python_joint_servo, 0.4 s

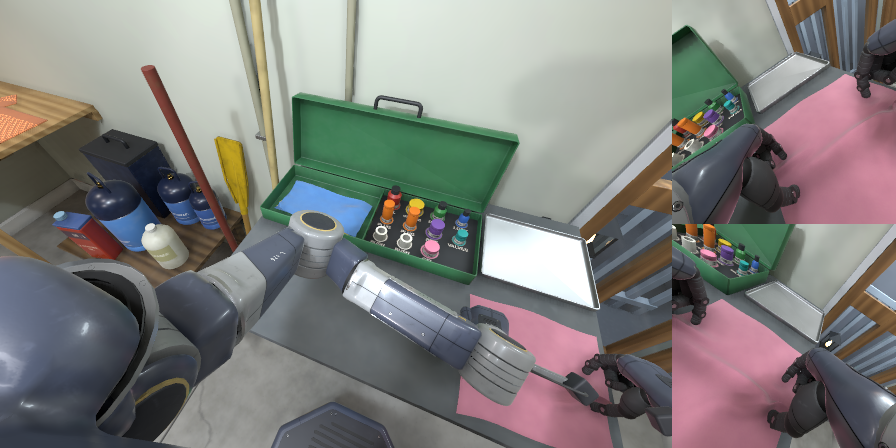R joints 91 12 -45 111 41 -95 -34, 366 -366 15, -1 15 -99, 100 8 0, 29, tips 15 16 125, 14 76 126, 7 44 74, -10 41 66, -21 39 60. L joints -13 62 -90 90 24 -87 102, 363 -176 15, -2 -16 -99, -100 9 1, 25, tips 14 -18 125, 15 -73 125, 7 -44 74, -10 -40 66, -22 -39 60. Torso joints 611. Base. Head 22 50. Camera 102 29 588, 60 24 -77, 38 -93 0
right.servo_j([1.587, 0.204, -0.790, 1.936, 0.719, -1.666, -0.589])
right.gripper.move(0.029)
right.move_thumb(0.015, 0.016, 0.125)
right.move_index(0.014, 0.076, 0.126)
right.move_middle(0.007, 0.044, 0.074)
right.move_ring(-0.010, 0.041, 0.066)
right.move_little(-0.021, 0.039, 0.060)
left.servo_j([-0.228, 1.077, -1.574, 1.573, 0.424, -1.525, 1.778])
left.gripper.move(0.025)
left.move_thumb(0.014, -0.018, 0.125)
left.move_index(0.015, -0.073, 0.125)
left.move_middle(0.007, -0.044, 0.074)
left.move_ring(-0.010, -0.040, 0.066)
left.move_little(-0.022, -0.039, 0.060)
torso.move(0.611)
base.move(0.000, 0.000, 0.000)
head.move(0.385, 0.872)

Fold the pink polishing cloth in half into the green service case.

right.servo_j([1.591, 0.196, -0.790, 1.931, 0.716, -1.664, -0.598])
right.gripper.move(0.016)
right.move_thumb(0.016, 0.027, 0.124)
right.move_index(0.016, 0.064, 0.124)
right.move_middle(0.007, 0.044, 0.073)
right.move_ring(-0.010, 0.041, 0.065)
right.move_little(-0.021, 0.039, 0.059)
left.servo_j([-0.229, 1.073, -1.581, 1.569, 0.416, -1.524, 1.783])
left.gripper.move(0.000)
left.move_thumb(0.016, -0.046, 0.118)
left.move_index(0.018, -0.047, 0.118)
left.move_middle(0.007, -0.044, 0.071)
left.move_ring(-0.010, -0.040, 0.063)
left.move_little(-0.021, -0.039, 0.058)
